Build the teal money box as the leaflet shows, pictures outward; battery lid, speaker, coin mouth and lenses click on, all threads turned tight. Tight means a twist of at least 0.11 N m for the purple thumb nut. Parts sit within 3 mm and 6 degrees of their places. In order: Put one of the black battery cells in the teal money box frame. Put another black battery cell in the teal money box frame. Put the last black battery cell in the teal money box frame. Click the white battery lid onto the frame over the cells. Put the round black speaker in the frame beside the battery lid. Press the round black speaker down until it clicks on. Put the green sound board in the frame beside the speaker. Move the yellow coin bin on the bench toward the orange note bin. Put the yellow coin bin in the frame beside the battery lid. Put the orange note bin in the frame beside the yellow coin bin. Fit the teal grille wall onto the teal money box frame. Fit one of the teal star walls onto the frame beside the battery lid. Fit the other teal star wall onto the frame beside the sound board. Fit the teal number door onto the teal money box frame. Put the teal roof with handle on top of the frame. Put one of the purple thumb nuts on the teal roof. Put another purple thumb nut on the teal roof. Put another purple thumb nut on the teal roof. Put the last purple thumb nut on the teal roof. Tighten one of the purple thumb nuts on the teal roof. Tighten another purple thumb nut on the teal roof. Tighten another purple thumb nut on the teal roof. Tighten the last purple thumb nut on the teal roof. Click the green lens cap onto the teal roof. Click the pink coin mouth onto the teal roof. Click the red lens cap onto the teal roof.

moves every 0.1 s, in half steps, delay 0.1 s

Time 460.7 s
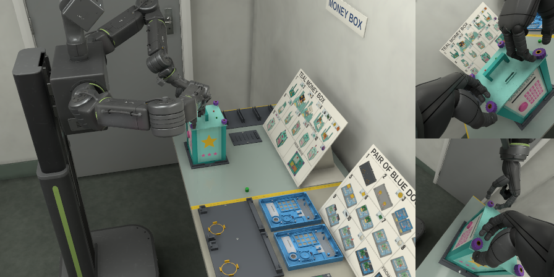C536 R481724592500600499479501598028t512519605i520559605m505560605r492534555l482533549e469663502 L474724625499600500402499482028t513481605i520440606m505440605r492466555l482468549e438649689

R494512502502472499500t500505500 L498512504502472499500i500507500l500499501e519466450
R496506501500490500500t500505500i500495500m500495500 L498504504500490500500t500495500i500507500m500505500e504476475
R498500501500506500500t500504500i500495500m500495500 L497502502500506500500t500495500i500507500m500505500e496480491
R498500501500532500500t500504500i500495500m500495500 L498500501500532500500t500500499i500502500m500505500
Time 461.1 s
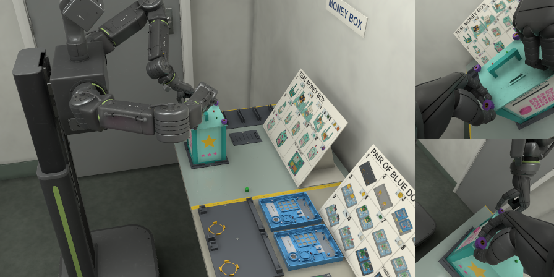C536 R481726592500600500463500593017t513524605i520554605m505554605r492534555l482533550e470665503 L474726626500600500406500467016t513476605i520447606m505446605r492466555l482467550e440644683

R497500500499556498500t500499500i500501500m500497500 L497500500500558500500i500501499m500505500
R499500498499580498500t500506498i499497499m500498499 L496500501500584500500t500493498i499506498m500502499
R497500500499594498500t501511497i498494498m500496498r500500498l500500498 L496500501500600500500t500487497i499508498m500503498r500500498l500500498e443524579
R496498501500604500500t502516495i498491497m500494497l501500498e488468496 L496498501500610500500t500482495i499511497m500504497e439544587
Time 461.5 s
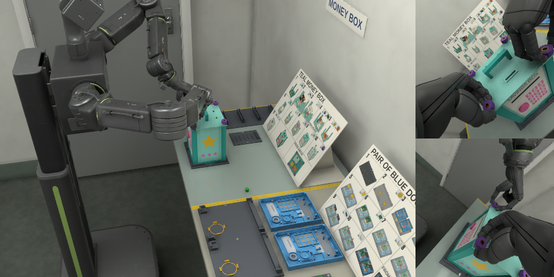C536 R481727592500600499496501600015t512526604i520554606m505552605r492534555l482533550e467658501 L474726626499600501400499500014t514476604i520449606m505449606r492466555l482467550e433644691

R496498501500608500500t502514495r500500497 L497498502500614500500m500506497r500500497l501500498e441552580
R498498501502608499500t502514495i499491497m500493497l501501498 L500500503497612500500i498512496l501500498e454544559
R500496503503606498500r500500498 L498498501497608500500r500500498e470522533
R500496503505602497500t503514496r500500498l500500498 L500498500496602498500t502486496r500500498l500500498e484530523
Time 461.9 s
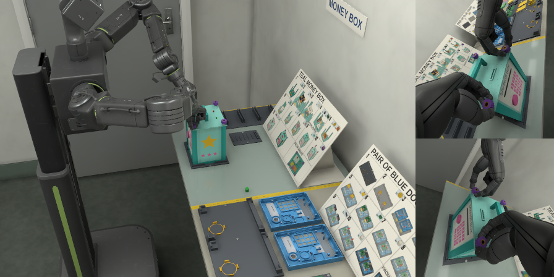C536 R481727591499600498553503585013t512527604i520553605m505552605r492534553l483533547e468658502 L473726626498600502420498560012t512473604i521449606m505447605r492466552l483467548e425651702

R500496503502600496500r500500498l500500498e532502560 L503498500496600498500e499562523
R500496503500598497500e532476585 L503498500496600498500m500508497r500500498l500500498
R500496503499594498500r500500498l500500498e527446601 L500498500496598501500
R500498503499584498500e516430603 L497498500496590501500t502484495m500506498r500500498l500500498
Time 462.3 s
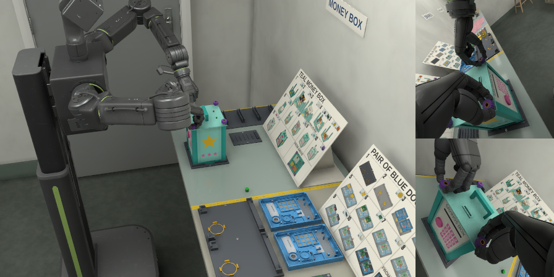C536 R481726592499600500590501543013t512527604i521553605m505551605r492534550l482533545e473655513 L474726626500600502465498594012t513474605i521449606m505449605r492466550l482467546e426660704

R500498500499562498500e505438587 L497498500496566501500
R500498500499540498500t504515495r500501498l500501499 L496498498497542500500
Re497474531 Lr499499499l500499499
R499498498500510500500
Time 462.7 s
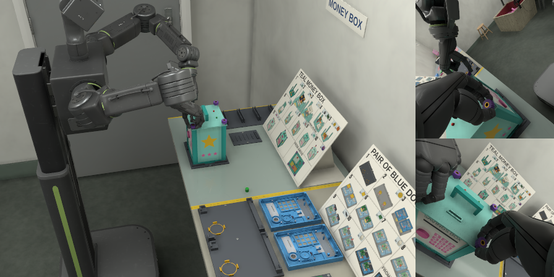C536 R481726592500600500599500510013t512526604i521552605m505551605r492534548l482534544e474648524 L474726626500600500501500600012t513474605i521450606m505448605r492466549l482467544e429666703

Lt501489497i498508497m500504498
Lr500499499l500499499
hold
Lt502488496r500499499
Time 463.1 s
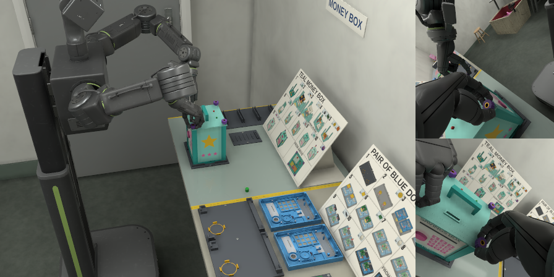C536 R481726592500600500600500508013t512526605i521552605m505551605r492535548l482534543e473647525 L474726626500600500503500600013t513475605i521450606m505448605r492465548l482465543e429666703

Rt504515495i498493498m500495498r500501499 Lt502488497
R498498501500498500500t502507498i499497499m500498499r500501500 Lt501494499i499504499m500502499
R498498501500494500500t499500500i501500500m500501500r500499500e497490502 L497498500500496500500t500500501i500499500m500499500
R498490501500484500500t500499500i500501500r500499500e490482492 L497492500500486500500t500501500
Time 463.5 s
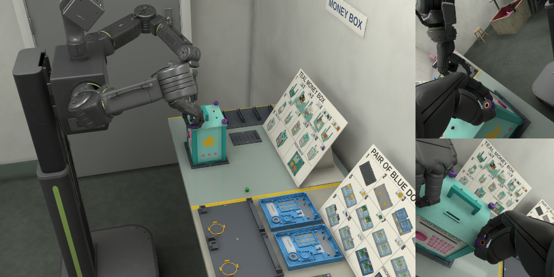C536 R481726592500600500600500508014t512525605i520552605m505551605r492535548l482534543e473646525 L474726626500600500503500600014t513475605i521449606m505448605r492465547l482465543e429666703

R500480500500470500500t500499500i500502500m500502500 L498480501500470500500t500501500i500498500m500498500
R499478498500446500500t501499500i500503500m500502500 L498478501500446500500t500502499i500498500m500498500
R499482498500422500500t500498500i500504500m500503500 L499484498502418499500t500503500i500497500m500497500
R498492497500404500500t500495499i500505500m500506500r500500503l500500502 L498492497500398500500t500506500i500491499m500493500r500502502l500501501
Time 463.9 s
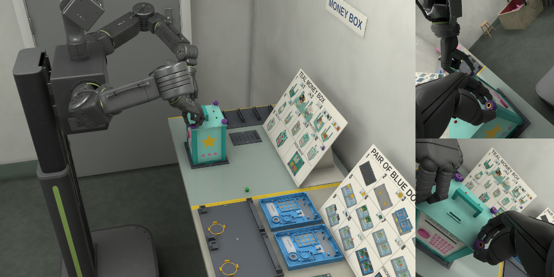C536 R481724592500600500596500528019t512523605i521554605m505553605r492534548l482534543e470644518 L474724626500600501482499598018t513477605i521446606m505446605r492465547l482465543e426661705

R498496497500394500500t500496499r500499503l500499503e475534408 L495496496500390500500t500504500i499493499m500495500r500501505l500502505e483454497
R499498498501392502500t500497500m500504500r500500506e478544416 L494496495498390501500i499496499r500501504l500501503e497498502
R499500498501392502500l500499504e481534438 L498496497497388500500l500501502
R500498500503396500500i499501500r500500503e486518463 L503496498498388497500r500500502l500500501
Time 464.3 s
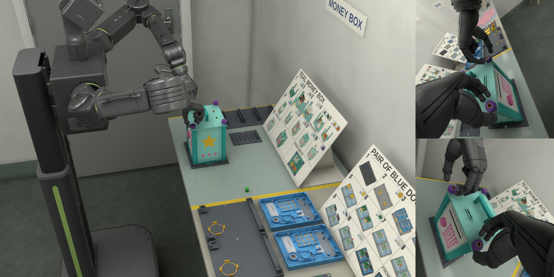C536 R481723592499600498563502577027t512519604i521559605m505559605r492534552l482533546e466649504 L473724626498600502429497570029t513481605i520440605m506440605r492466551l482467546e424657705

R501498502503396500500r500500502l501500503e498536472 L504496499498388494500
R501496502504394499500r500500502e511570478 L502496499499384496500l501500501e565486443
R501498502506390501500t501501500 L500498497499382496500r500500502l501500501e574456414
R499506498506400501500l500500501 L500506497500396497500l500500501e568434401
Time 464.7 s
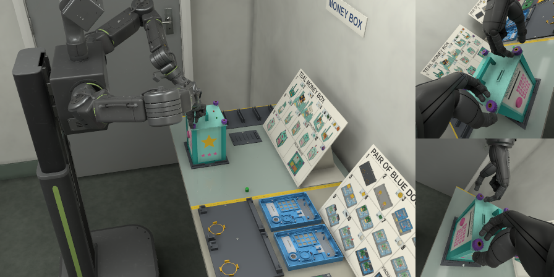C536 R481724592500600498508502600028t512518605i520560605m505559605r492534555l482533549e467658500 L473723626499600500401499513029t513481605i520440605m505440605r492466553l482467547e433655697

R497514500504420502500t500503500i500499500m500499500 L500516500503420498500t500497500i500501500m500502500r500500503l500500503e554434403
R496516501503446500500t500506500i500496500m500495500 L498516501502446499500t500494500i500504500m500505500r500500502e536450426
R495512503502470499500 L498512504502468499500t500494500i500504500m500505500e521464449
R495506503500490500500t500505500i500496500m500495500 L497506502502490499500t500494500i500504500m500505500e508474473
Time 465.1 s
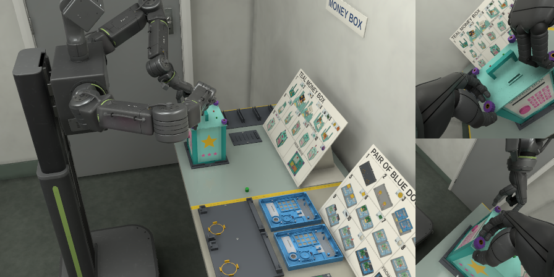C536 R481726591499600499466500594022t512522605i520558605m505557605r492534556l482533550e470665503 L474725625500600500405500469023t513478605i520442605m505443605r492466556l482467550e440646684

R496502501500504500500t500505500i500496500m500495500 L497502502500506500500t500494500i500505500m500505500e496480488
R497500500500528500500t500505500i500496500m500495500 L498500501500530500500t500499500m500505500e483488514
R497500500500554500500t500500499i500495500m500501500 L498500501500556500500i500505500m500500499e469506546
R497500500499578498500t501505498i500498499m500498499 L498500501500580500500t500500499i500505500m500500499
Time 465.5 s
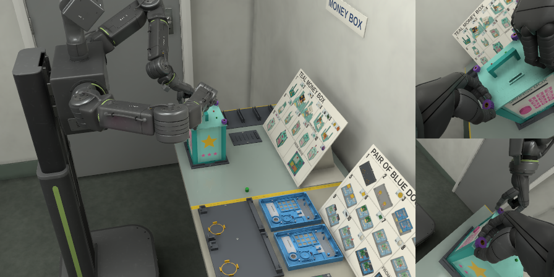C536 R481726592500600500471500596015t512526605i520554606m505553606r492534556l482533550e469664502 L474726626500600500403500475016t513476605i520447605m506447606r492466556l482467550e438644685

R497500500499594498500t502511496i499496498m500495497r500500498l500500498e481446491 L496498501500598500500i500505500
R497500500500604500500t502516495i499494498m500492497e488468494 L496498501500608500500t500493498i499501499m500504499e438536582
R496498501500608500500t502514496r500500497l501500498 L496498501500614500500t500487497i498504498m500507498r500500498l500500498e440544578
R498498501502608499500i499493498l501500498 L498500501498614501500t501483495i498507497m499509497l501500498e451548563
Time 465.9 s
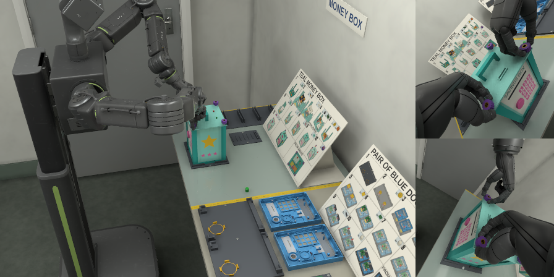C536 R481727591499600498524502597013t512528604i520554605m505553605r492534554l482533549e467657500 L473726626499600501404499529015t513475604i521448606m506447605r492466556l482467550e429648698

R500496503503604498500m499492497r500500498 L498498501497610500500i498509497r500500497e468526537
R501496502502602496500r500500498l500500498 L500498500496604498500l501500498e482532527
R500496503502600496500r500500498l500500498 L503496500496600498500r500500498e496560525
R500498503500600497500e535482581 L503496500496600498500i499509497r500500498l500500498
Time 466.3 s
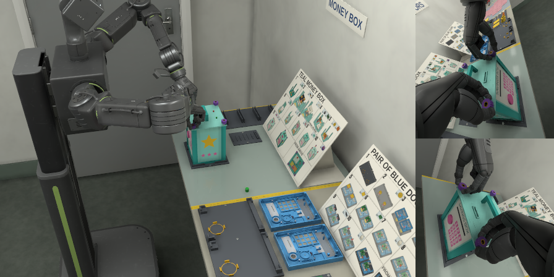C536 R481727591499600499574502567013t513527604i520553605m505552605r492534552l483533546e470659506 L473726626499600502440498580013t514473604i520447605m505447605r492466553l483467548e425654703

R500498503500594497500m500494497r499500498l500500498e527452598 L500496500496598501500
R501498502500586497500e516430606 L499498498496590501500t499486495r500500498l500500498
R500498500500564497500r500500498e505436587 L498498497496568501500
R500498500499542498500t502511497i499496499m500496498e501454560 L498498497497544500500t499489497i499506498m500506498
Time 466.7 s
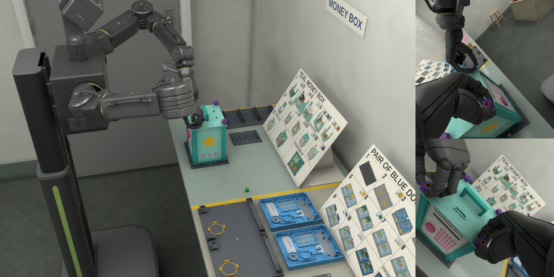C536 R481726592500600500598500521013t512527604i520553605m505552605r492534549l482533544e474650521 L474726626500600502489498599013t514473604i520448605m504448605r492466551l482467546e428665704

Rt501504499i500499500m500499500r500501500e496468532 L498498497498520501500t500496499i500502499m500502499l500500501
R499496498498502501500t501500500i500501500m500501500r500500501l500500501e493474515 L498496497500502500500t501500500i500499500m500499500r500500501
R499486498500482500500t501499500i500502500m500501500e486476488 L499486498500482500500t501501500i500498500m500498500
R499478498500462500500t501499500i500503500m500502500e481478462 L497478500500462500500t500501500i500497500m500498500
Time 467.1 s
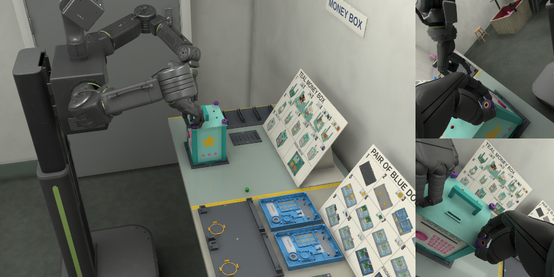C536 R481726592500600500599500510016t511525605i520553605m505553605r492534549l482533545e473645525 L474726626500600501501499600015t514475605i520447605m504447605r492466551l482467546e429665703

R499480498501436502500t501499500i500503500m500503500e476490434 L497480500500434500500t500501500i500497500m500497500
R499486498501412502500t500495499i500505500m500505500r500500501 L496486498502408499500t500505500i500494500m500494500r500500501
R498494497501398502500m500505500r500500503l500500502e472520407 L496494498500394500500t499505500i500495500r500500502l500500501e474438498
R498496497500392500500r500500503l500500503e475538408 L495496496500390500500r500500503e487474502
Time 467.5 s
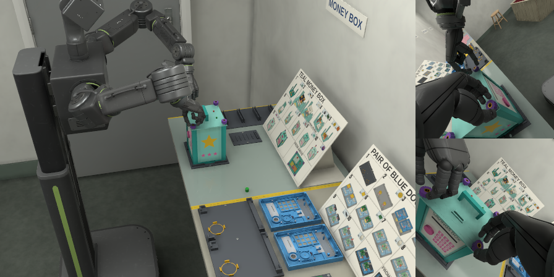C536 R481724592499600499589501546023t512522604i520557605m505557605r492533550l482533545e469645512 L474724626500600502462498593023t514478605i520442605m504443605r492466552l482467546e424656705

R498498497500392500500t500499500r500500503e480548419 L497498495497390500500m501499500l500500501
R499500498503394500500r500501503l500500502 L500496497498388497500l500500501
R500500500503396500500r500500502e490524465 L503494498497388495500t499501500r500500501l500500501
R501498502504394499500t501500500l500500501e503552473 L503496498499386496500r500500501l500500503
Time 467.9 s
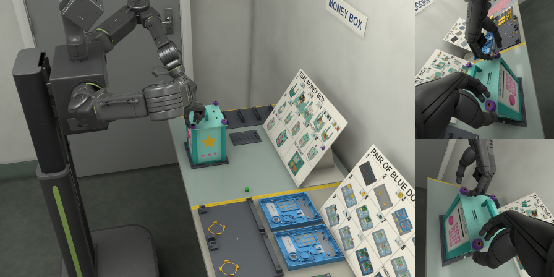C536 R480724591499600498546503589027t512519604i520559605m505559605r492534554l482533548e465650502 L473724626498600502415498553027t513480605i520440605m505440605r492466554l482467548e426656703

R502496503506392501500r500500501l500500501 L500496497499382496500e570474432
R501500502506392501500 L500500497500386497500e573444405
R498508501506408501500l501500501 L500510497500406497500e562434400
R496516501504430502500t500503500i500498500m501497500 L500516500502430499500t500495500i500504500m500504500e546438409
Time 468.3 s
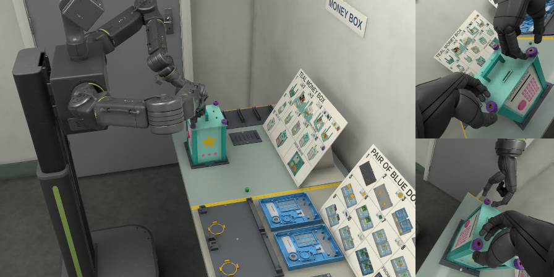C536 R481724592500600498487502599027t513519604i520559605m505559605r492534555l482533549e468661501 L474723625499600500400499491028t513481605i520440605m505440605r492467555l482467550e437650691

R494514502503456500500t500504500i500497500m501496500 L498516504502456499500t500494500i500505500m500505500e529456433
R496510501t500504500m500496500 Lt500494500m500505500e515468455
R497504502500496500500t500504500i500497500m500496500 L497504502502496499500t500495500i500505500m500505500e503476476
R498502501500514500500t500503500i500497500m500496500 L497502502502514499500t500499500i500505500m500505500e492480496
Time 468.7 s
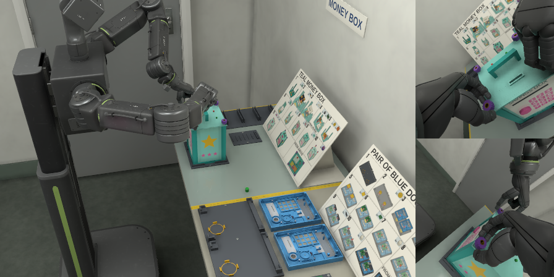C536 R481726592500600500463500593021t513523604i520557605m505555605r492534555l483533550e470665503 L474726626500600500406500466018t513476605i520445605m505445605r492466555l482467550e440644682

R498500501499540498500t500503500i500497500m500496500 L497500500500540500500i500505500m500505500
R497500500499564498500t500503500i500497500m500501500 L498500501501566502500i499505500m500500499e465510554
R497500500499588498500t500504500i500501500m500501500e480450485 L497500500501590502500t500495499i499501500m500502499
R496498501500600500500t500501500i499500500m500498500e483462490 L497500502500606500500t500488497i499502499m500503498r500500499l501500499e439542591
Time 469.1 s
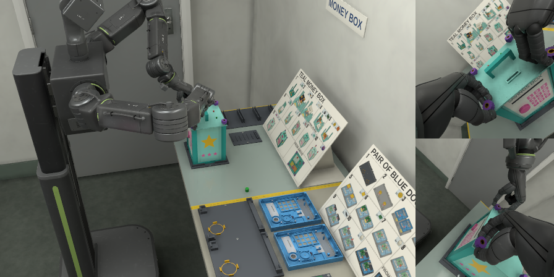C536 R481727592500600499486501599016t513525604i521554605m505554605r492534555l483533550e468660501 L474726626500600501400500490016t513477605i520449606m505448605r492466555l482467550e435643688

R496498501500608500500t501506498i499497499m500494498r500500499l500500499 L496498501498614501500t501483495i499505498m499507498r500500497l501500498e438552590
R497498502503612500500t502511496i499493498m499491497r500500497l500500498e505506504 L497498502497618500500t500483494i499508497m499508497e441560580
R500498503503610498500t502513496i499493498 L500498503497616500500t500485495l500500498e457550557
R500496503503610498500t502513496l500500498 L501498502496612498500i498509497r500500498l500500498e475538534
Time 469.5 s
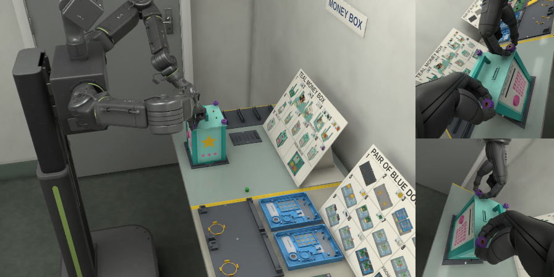C536 R481727591499600498545503589014t512526604i520554605m505552605r492534554l482533549e467659501 L473726626498600502415498553013t514473604i520447606m505447605r492467553l482467548e426651701

R500496503502608496500i499494499r500500498l500500498 L503498500496608498500t500487496r500500498e493548522
R500496503500606497500t503513496r500500498e536482580 L503498500496606498500r500500498l501500498
R500496503500600497500r500500498l501500498e530452599 L502496499494602499500
R500496503499592498500e520430608 L499496498496596501500t499486495r500500498l500500498
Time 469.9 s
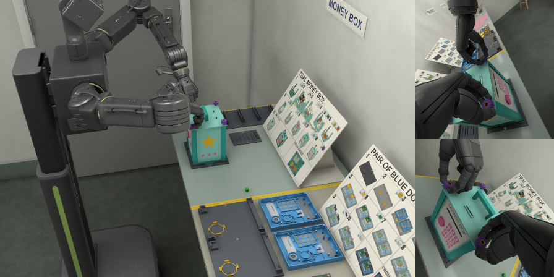C536 R481727592499600500588501547013t512527604i520553605m505551605r492534551l482533546e473657511 L474726626500600503461497592013t514473605i519448605m504448605r492467551l483467546e426660704

R498498501499570498500t503514495i499494498r499500498l500501498e509434594 L498496497496574501500
R500498500499546498500e501450568 L496498498496548501500
R499498498499526498500 L496498498497526500500t498485495r499499499l500499498
Rr500501498l500501499
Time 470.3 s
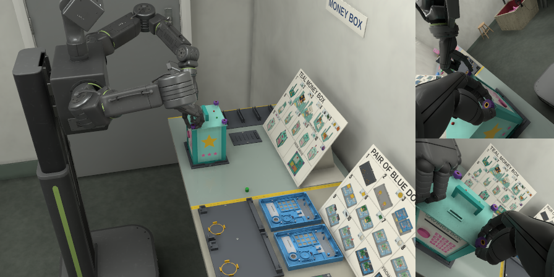C536 R481726592500600501599500511013t511526604i520553605m504551605r491534549l482534544e474648523 L474726626500600500500500600013t514474605i519448605m504449605r492467549l482467545e429665703

hold
hold
Lr500499499l500499499
hold
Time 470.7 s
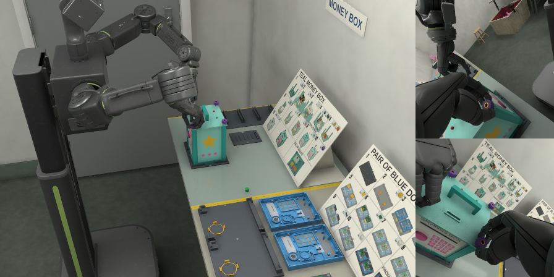C536 R481727592500600500600500508012t511527604i520553605m504551605r492535548l482535544e474648524 L474726626500600500503500600013t512474605i519449605m504449605r491465548l482465543e429666703

Rt503508498i499496499m500497499 Lt499491498i500504499m500504499
R498498501497496500500t500501500i500499500m500499500e498490504 L499498498501496502500t500498500i500501500m500501500r500501501l500501501
R500494500498488501500t500499500i500501500m500501500e492484496 L499494498500488500500t500501500i500499500m500499500
R500484500498474501500t500499500i500502500m500502500 L499484498500474500500t500501500i500498500m500498500
R500476500500454500500t500499500i500503500m500502500 L497478500500454500500t500501500i500498500
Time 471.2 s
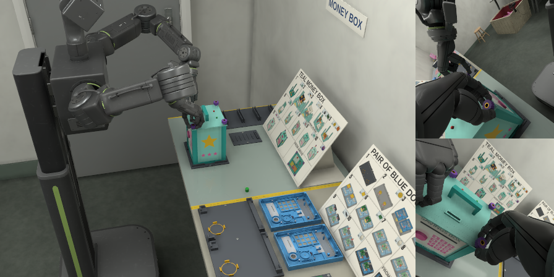C536 R481726592500600500599500512016t511524604i520554605m504552605r492535548l482535544e473646524 L474726626500600500500500600016t513476605i520448606m504447606r492466548l481466544e428665704

R497480500500430500500t500499500i500503500m500503500e477496428 L497482500502426499500t500502500i500497500m500497500
R498488497500408500500t501497500i500504500m500506500r500500502l500500501e470502416 L497490500502404499500t500505500i499494500m500494500r500500501l501500501
R498496497500396500500t501496500l500500503e471520410 L496496498500392500500i500495500r500500502l500500501e481442497
R498498497501392502500m501504500r500499505l500499503e475536415 L494496495498390501500m501496500r500499504l501501504e491488501
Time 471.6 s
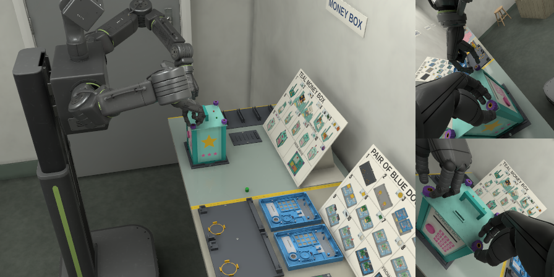C536 R481724592499600499587501550022t511522604i520558605m504556605r492535549l482535544e468645511 L474724626500600502458498591023t512479605i519443606m504443606r492466549l482466544e424655704

R499500498503392500500t501498500i500501500m501502500r500499503e481542428 L497496495497388500500r500500503e507520503
R500500500503394500500l501498503e486528451 L502496499498388497500r500501503
R501498502503396500500r500500502e495534465 L504494499498388494500r500501503
R501496502504394499500l501499502e507564475 L503496498499386496500r500500502l500500501e559492449
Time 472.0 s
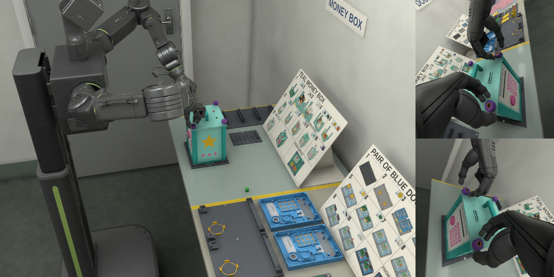C536 R481724591499600498541502591027t512519604i520559605m505559605r492534552l482533548e466651502 L473724626498600502413498548028t512481605i520441606m505440606r492467553l482467548e426657703

R501496502504390499500l500500502 L500496497499382496500l500500501e572460421
R500502500506396501500r500500502 L500502497500390497500r500499501l500500501e572440401
R497512500504414502500 L499512498500412497500l500500502e559434400
R496516501504438502500t500505500i500496500m500496500 L498518501502438499500t500493500i500506500m500506500r500500501e542444417
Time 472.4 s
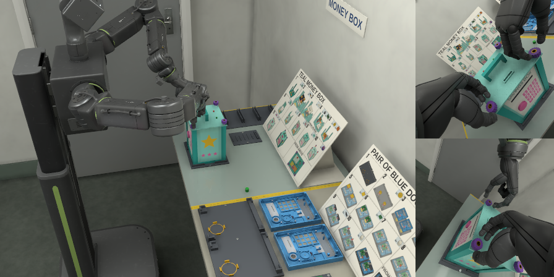C536 R481724592500600498483501599027t512519604i520559605m505559605r492534555l482533550e469662501 L474724625500600500401499487028t512481605i520441606m505440606r492466555l482467549e437650690

R494514502503464500500 L498514504502462499500e525460441
R494508502i500496500m500496500 L498508504502484499500t500493500i500506500m500506500e511474463
R497504502500500500500t500504500i500496500m500495500 L497502502502500499500t500494500i500506500m500506500e500478483
R497502500499520498500t500504500i500496500 L498500501500522500500t500499500i500506500m500504500e488484504
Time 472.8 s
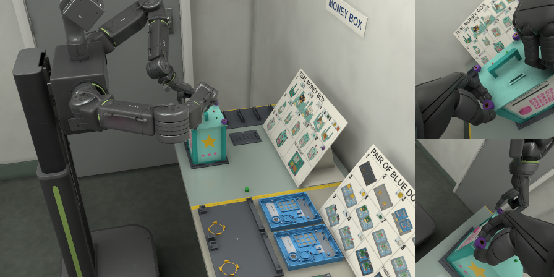C536 R481726592499600500463500593019t513524604i520555605m505555605r492534555l482533550e470666503 L474726626500600500406500466017t513475605i520446606m505446606r492466555l482467550e440644682

R497500500499546498500i500496500m500495500 L498500501501548502500t500495498i500503499m500502499e475502537
R500500500499572498500t500501500i499499500m500499500 L498500501501574502500t501489496i499504498m500504497r500500499l500500499
R497500500499594498500t501506498i499496499m500496498r500500499l500500499e480450485 L496500501500596500500t501483494i499505497m499506496r500500497l501500498
R497500500500606500500t502512496i498494498m499494497r500500497l500500498e485470489 L497500500500610500500t501483494i499507497m499507497e439536587
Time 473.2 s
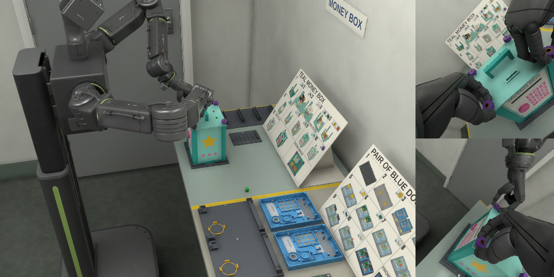C536 R481727592500600499490501599015t512526605i520554606m506553606r492534555l482533550e468660501 L474726626499600501400499494014t514474605i520448606m506447605r492466555l482467550e435644690

R496500501500610500500t501514495i498492497m499493496l501500498 L498500501498618501500t500484495l501500498e438552585
R498498501503610500500t501512496l501500498 L500498503497618500500m500508497r500500498l500500498e443560576
R500498503503610498500m500493497r500500498l501501498 L500498503497614500500t499486496r500500498e459550556
R501496502502608496500i499493498r500500498 L501498502496610498500e480544531
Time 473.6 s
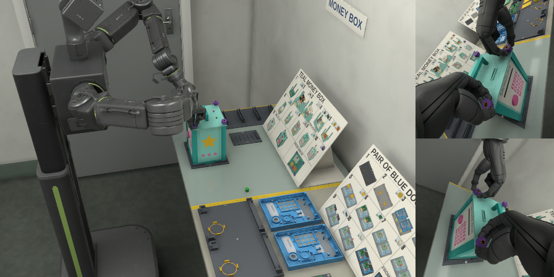C536 R481727592499600498550502587013t512527604i520553605m505553604r492533553l483533548e468659501 L473726626498600502418497557012t514472604i520448605m505447605r492466552l482467547e426652702

R501496502502606496500m500494498r500500498l500500498 L503498500496608498500i498508498r500500498l500500498e496556522
R498498501500604497500e535480585 L503498500496606498500
R500498503500598497500r500500498l500500498e528446600 L502496499494600499500
R500498500500586497500e516430606 L499498498494590499500t498485495r500499498l500499498
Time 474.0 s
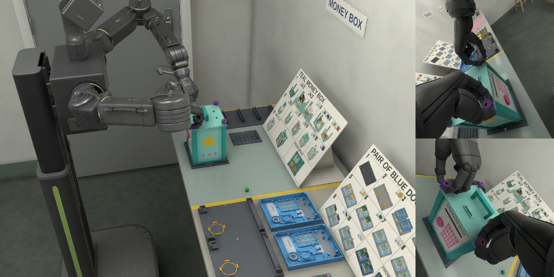C536 R481727592499600499590501543013t512527604i520553605m505552605r492533550l482533546e473657513 L473726626500600503465497594013t514473605i520448605m505447605r492467550l482467545e426661705

R500498500500562497500e505438584 L499498498496568501500
R499498498499540498500t502509498i499496499m500496499l500500499e500454556 L499498498497542500500t498489497i499505498m500505498r500500499
R499498498500518500500t501503500i500499500m500499500l500500501e496468532 Lt500497499i500501499m500502499r500501501l500501501
R499496498500500500500t501500500i500501500m500501500r500500501e492470513 L498496497500500500500t501501500i500499500m500499500l500501501
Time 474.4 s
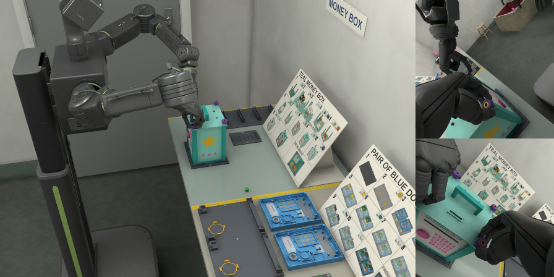C536 R481726592500600500599500510014t512526604i520552605m505552605r492533549l482533544e474648524 L473726626500600501501499600013t513473605i520448605m505447605r492466548l482466544e429666703

R499486498500480500500t500499500i500502500m500502500l500500501e483466490 L499486498500480500500t501501500i500498500
R499478498498460501500t500499500i500503500m500502500e479476463 L499478498500460500500t500501500i500498500m500498500
R499480498498434501500t500499499i500503500m500503500e478496430 L499478498500432500500t500502500i500498500m500498500
R499486498500412500500t500497499i500504500m500504500e474512411 L498488497502406499500t499506500i500494500m500494500r500500501l500500501
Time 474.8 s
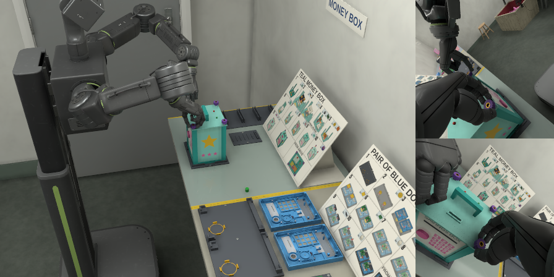C536 R481724592500600499597500523019t512523605i520555605m505554605r492533550l482533545e471644520 L474724626500600501488499599017t514475605i520445605m505445605r492467550l482467545e426662705

R498494497501398502500m500504500e472524405 L496494498500392500500m500496500r500500502l501500503e477438499
R498498497501392502500t501497500m500503500r500500502l500500501e475538408 L494496495498390501500i500496500r500499504e488476501
R498498497503390500500t501498500i500502500m500502500l500500502e479544422 L495496496497388500500l500500503e503508498
R499500498503392500500l500500503e484532445 L500498497498386497500r500499503l500500502
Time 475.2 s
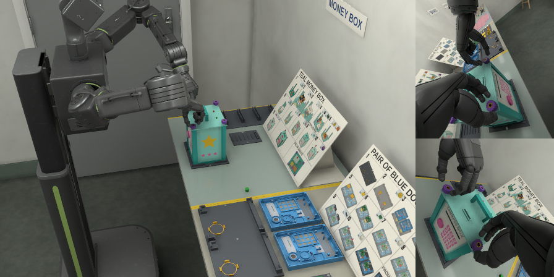C536 R481724592499600498569502572025t512520604i520558605m505558605r492533551l482533546e467649505 L473724626498600502435497576028t513481605i520440605m505441605r492467552l482467547e424656705

R500498500503392500500r500500502e492524471 L503496498498386494500t499500500r500500502
R502498503504392499500e506556477 L503496498499384496500l500500501
R502496503506388501500r500500502l500500501e517584486 L500496497499380496500r500500501l500500501e572464425
R500502500506394501500r500500502l500500501 L500502497500388497500e572434401
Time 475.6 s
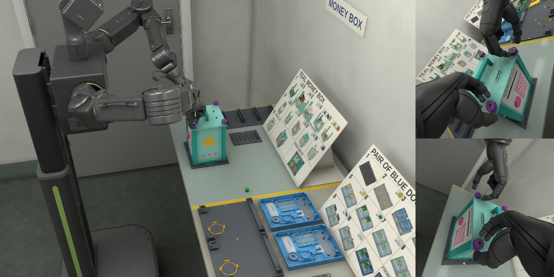C536 R481724592500600497515503599027t512520604i520559605m505559605r492533553l482533548e467657500 L473724626499600501402499520028t513481605i520440605m505441605r492466555l482467549e432656699

R497510500506412501500r500500502l501499502 L502510499500408497500e560426397
R496516501504436502500t500503500i500496500m500496500 L500516500502436499500t500493500i500505500m500505500e543440414
R494514502503462500500 L498514504502460499500e525460438
Rm500496500 L498508504502482499500i500505500m500505500e511470463
